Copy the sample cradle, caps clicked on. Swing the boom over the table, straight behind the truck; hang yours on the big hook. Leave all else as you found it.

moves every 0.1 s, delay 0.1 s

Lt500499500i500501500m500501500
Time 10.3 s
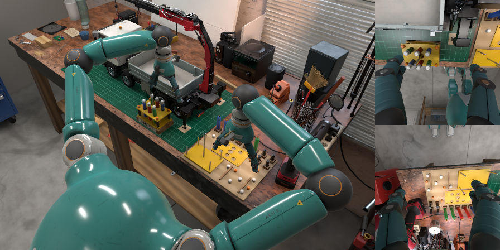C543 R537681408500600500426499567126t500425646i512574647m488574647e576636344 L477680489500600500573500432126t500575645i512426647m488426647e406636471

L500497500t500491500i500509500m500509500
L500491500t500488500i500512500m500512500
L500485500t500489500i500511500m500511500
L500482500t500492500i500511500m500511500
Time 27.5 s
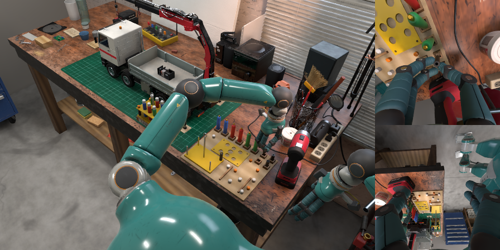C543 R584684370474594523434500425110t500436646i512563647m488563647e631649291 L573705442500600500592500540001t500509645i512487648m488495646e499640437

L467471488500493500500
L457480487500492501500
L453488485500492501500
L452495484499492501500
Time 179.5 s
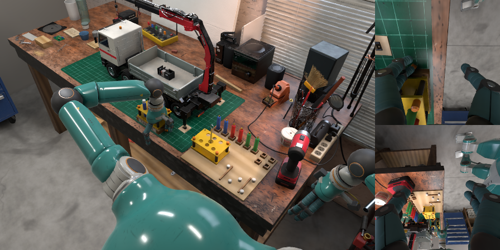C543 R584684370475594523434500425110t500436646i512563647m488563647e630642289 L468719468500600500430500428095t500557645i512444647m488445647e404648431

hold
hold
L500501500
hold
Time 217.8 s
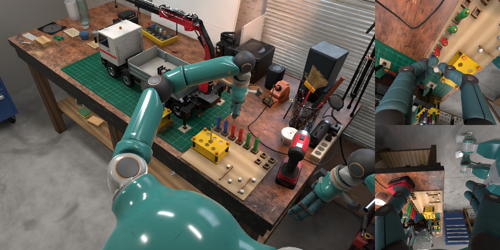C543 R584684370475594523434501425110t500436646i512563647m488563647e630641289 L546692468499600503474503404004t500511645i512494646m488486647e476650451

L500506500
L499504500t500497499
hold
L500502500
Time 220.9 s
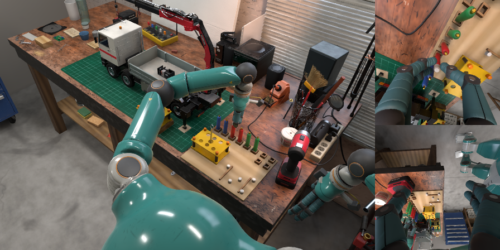C543 R584684370475594523434500425110t500436646i512563647m488563647e630641289 L547701468498600504473503404014t500516646i512489646m488481647e476654452

Li500495501m500501500
Lm500501500
L500498500
L500492500499500500500
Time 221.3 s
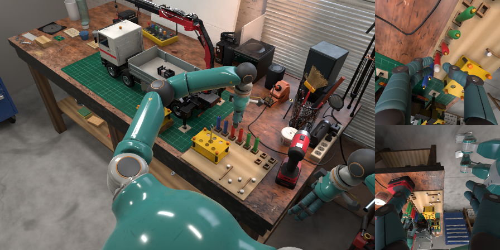C543 R584684370475594523434500425110t500436646i512563647m488563647e630641289 L547701468498600504473503404020t500519645i512483647m488481647e476654452

L500487502498500500500
L499489509498500499500
L499495514497500499500
L499500514498500499500
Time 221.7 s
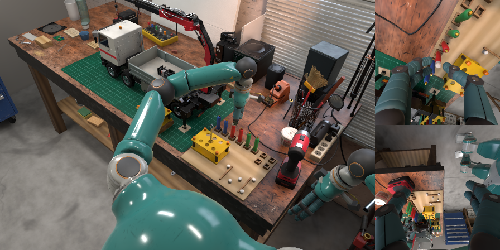C543 R584684370475594523434501425110t500436646i512563647m488563647e630641289 L546697471499600501473501404020t500519645i512482647m488482647e477652451

L500503510
L500505505
L501507501
L500507500
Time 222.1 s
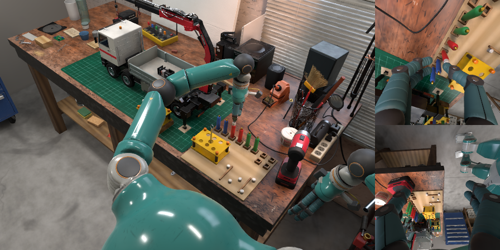C543 R584684370475594523434500425110t500436646i512563647m488563647e630641289 L546698474500600500473500404020t500519645i512482647m488482647e477653451

L500508500
L500510500t500502501
L500511500
L499511501t500505502
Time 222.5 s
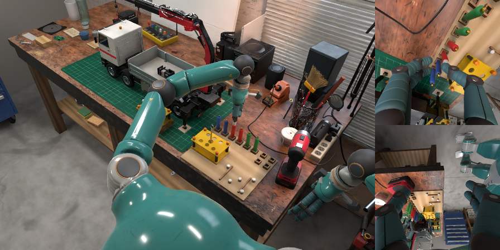C543 R584684370475594523434501425110t500436646i512563647m488563647e630641289 L546699474500600500473500404016t500515644i512482647m488482647e477654451

L499511501t500506503
Lt500508504
Lt500509504
Lt500510505
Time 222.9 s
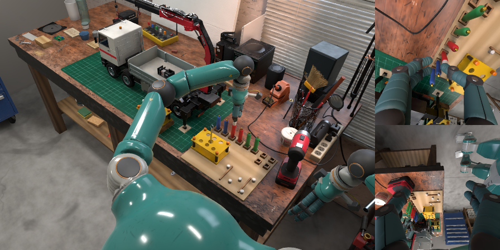C543 R584684370475594523434501425110t500436646i512563647m488563647e630641289 L546699474500600500473500404016t500515643i512482647m488482647e477654451

Lt500510505
Lt500511505
Lt500510504
L499512501t500510504
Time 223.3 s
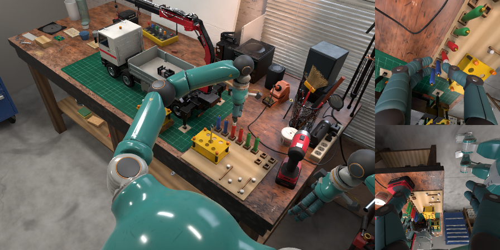C543 R584684370475594523434501425110t500436646i512563647m488563647e630641289 L546699474500600500473500404019t500517645i512482647m488482647e477654451

L500505501
L500497501t500510504
L500494500
L499493499t500503500
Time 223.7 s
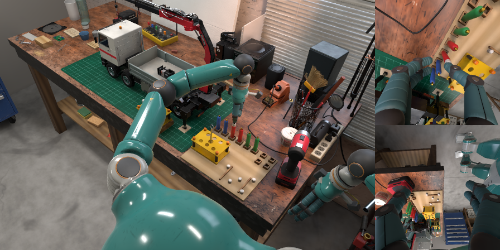C543 R584684370475594523434500425110t500436646i512563647m488563647e630641289 L546698474500600499473499404027t500526648i512482647m488482647e478653451

L498494495t500495498
L497497492t500493497
L497500490t500493498
L496501489
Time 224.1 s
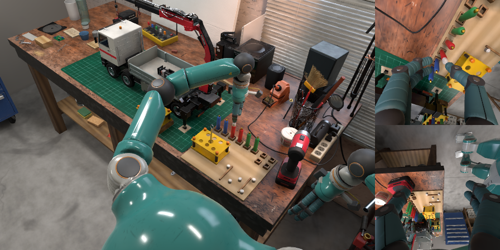C543 R584684370475594523434501425110t500436646i512563647m488563647e630641289 L546696472500600500473500404023t500522647i512482647m488482647e476652451

L497501492t500498499
L498500495
hold
hold
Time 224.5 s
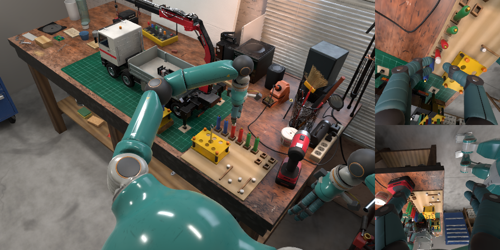C543 R584684370475594523434501425110t500436646i512563647m488563647e630641289 L545696469500600500473500404020t500519645i512482647m488482647e474652452

hold
hold
hold
hold
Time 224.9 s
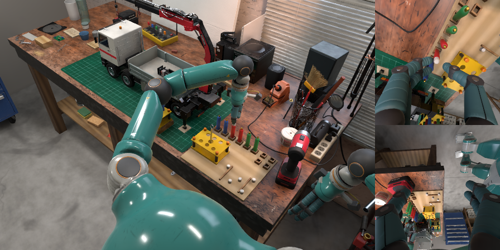C543 R584684370475594523434500425110t500436646i512563647m488563647e630641289 L544696469500600500473500404020t500519645i512482647m488482647e474652452

hold
hold
L501508499
L501516498
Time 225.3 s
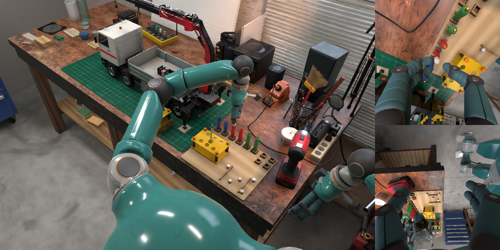C543 R584684370475594523434501425110t500436646i512563647m488563647e630641289 L545697468500600500473500404020t500519645i512482647m488482647e474653452

L501522499
L500521500
L500517500
L500510500t500496500i500504500m500505500
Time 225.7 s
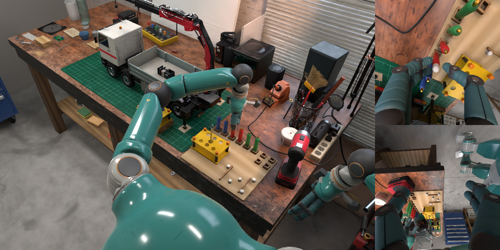C543 R584684370475594523434500425110t500436646i512563647m488563647e630641289 L545705468500600500473500404020t500519645i512482647m488482647e473657452

L500505500t500495500i500505500
Li500505500m500505500
Lt500495500i500505500m500506500
Lt500495500i500505500m500505500
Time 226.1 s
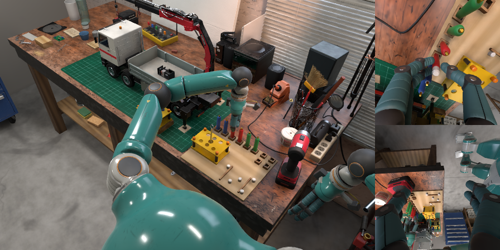C543 R584684370475594523434500425110t500436646i512563647m488563647e630641289 L545707468500600500473500404010t500514645i512487647m488487647e473658453

Lt500495500i500505500m500506500
Lt500501500i500506500m500501499
Lt500497498i500502499m500504498
L500499500t500494497i500502498m500505497
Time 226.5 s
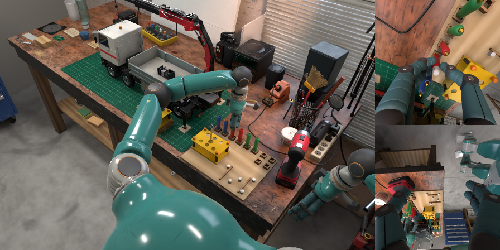C543 R584684370475594523434500425110t500436646i512563647m488563647e630641289 L545707468500600500473500404007t500514646i512491647m488488647e473658453

L500492500t500494498i500500499m500504499
L500482500500499500500m500503499
L498471499500493500500t500496499
L494464496500486500500i500502499
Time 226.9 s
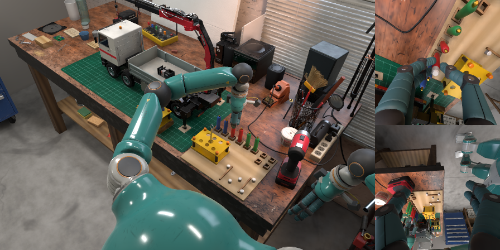C543 R584684370475594523434500425110t500436646i512563647m488563647e630641289 L545700468500600500477500403006t500512646i512490647m488488647e473654452

L484466490500478500500
Re500500500 L474473484500472500500e473478500
L467485481500470501500e463478499
L465496480500472501500
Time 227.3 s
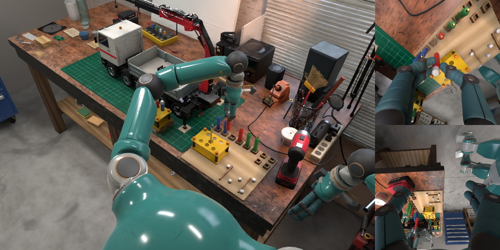C543 R584684370475594523434500425110t500436646i512563647m488563647e630641289 L535688462500600501514501401006t500512646i512490647m488488647e463646452

L470504483499476501500t500496498m500505498
L478506487499481500500i500503499
L488507493499489500500
L496508497
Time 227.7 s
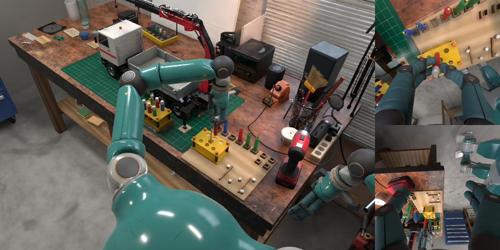C543 R584684370475594523434500425110t500436646i512563647m488563647e630641289 L525690456500600500541500409006t500512645i512490647m488488647e453645452

L500507499t500495498
L500505500
hold
L500501500
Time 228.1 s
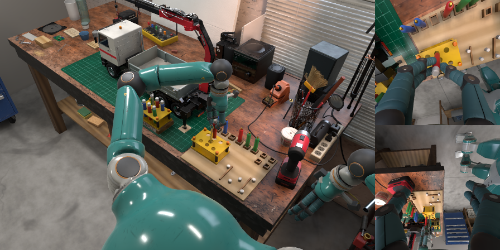C543 R584684370475594523434500425110t500436646i512563647m488563647e630641289 L525692456500600500541500409006t500512645i512490647m488488647e452646452

L500501500
hold
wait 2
L501501500501500501500
L502502500502500501500
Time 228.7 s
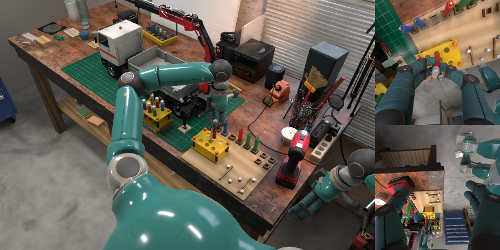C543 R584684370475594523434500425110t500436646i512563647m488563647e630641289 L525692456500600500541500409006t500512645i512490647m488488647e453646452

L502504499502500501500
L501505499
L500506500
L500506500
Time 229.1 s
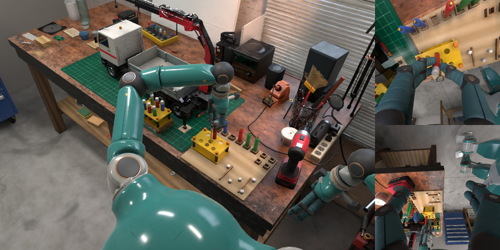C543 R584684370475594523434500425110t500436646i512563647m488563647e630641289 L526694456498600502541502409006t500512645i512490647m488488647e453647452

L500504500
hold
hold
L500506500
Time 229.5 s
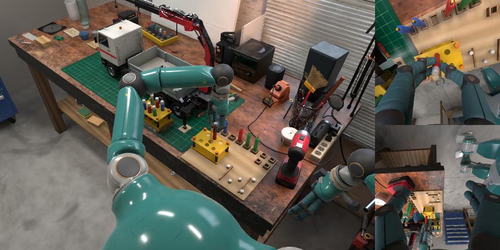C543 R584684370475594523434500425110t500436646i512563647m488563647e630641289 L526696456498600502541502409006t500512645i512490647m488488647e453647452

L500512500
L500516500
L500517500
L500515500
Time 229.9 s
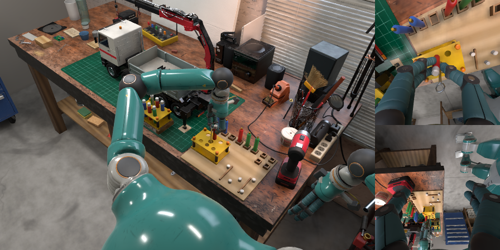C543 R584684370475594523434500425110t500436646i512563647m488563647e630641289 L526701456498600502541502409006t500512645i512490647m488488647e453650453

L500510500t500497499i500502499m500504499
L500505500t500499500i500501500m500501500
Lt500501500i500499500m500499500
Lt500502500i500497500m500498500
